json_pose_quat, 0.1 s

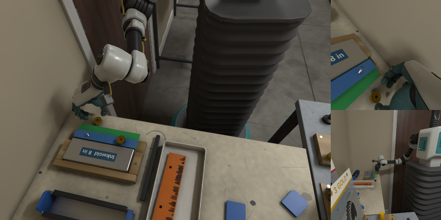R 341 -513 52, 0 0 -100, 16 -99 0, 38, tips 15 20 124, 24 73 125, 7 73 125, -10 40 66, -22 39 59. Base. Camera 707 -260 610, -57 -3 -82, -3 100 -2
{"arm": {"position": [0.341, -0.513, 0.052], "rotation": [0.001, 0.997, 0.078, 0.001], "gripper": 0.038, "thumb": [0.015, 0.020, 0.124], "index": [0.024, 0.073, 0.125], "middle": [0.007, 0.073, 0.125], "ring": [-0.010, 0.040, 0.066], "little": [-0.022, 0.039, 0.059]}, "base": [0.000, 0.000, 0.000]}

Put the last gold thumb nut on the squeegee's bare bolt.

{"arm": {"position": [0.340, -0.514, 0.038], "rotation": [0.000, 0.997, 0.072, 0.001], "little": [-0.021, 0.039, 0.059]}}
